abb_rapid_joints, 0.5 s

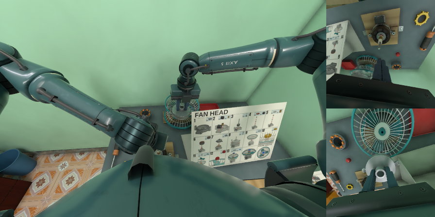R joints 106 37 -113 107 -82 74 -109, 437 -146 995, 0 0 -100, -8 -100 0, 27. L joints 100 14 -109 135 59 -76 -77, 304 -7 981, 38 -18 -91, 42 91 0, 0. Torso joints 444. Base. Head -8 48. Camera 107 -11 1371, 66 -9 -74, -14 -99 0
T_ROB_R: MoveAbsJ [106.0,37.1,-113.0,107.0,-81.7,74.0,-109.4], vmax, fine, tool0;
T_ROB_R: g_MoveTo 27.3;
T_ROB_L: MoveAbsJ [99.9,13.9,-108.8,135.3,59.5,-75.7,-77.2], vmax, fine, tool0;
T_ROB_L: g_MoveTo 0.0;
Set_torso [444.4];
Set_base [0.0,0.0,0.0];
Set_head [-8.1,47.9];

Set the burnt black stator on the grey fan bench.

T_ROB_R: MoveAbsJ [106.0,37.1,-113.0,107.1,-81.7,74.0,-109.4], vmax, fine, tool0;
T_ROB_R: g_MoveTo 0.8;
T_ROB_L: g_MoveTo 41.3;
Set_base [-0.1,0.0,0.0];
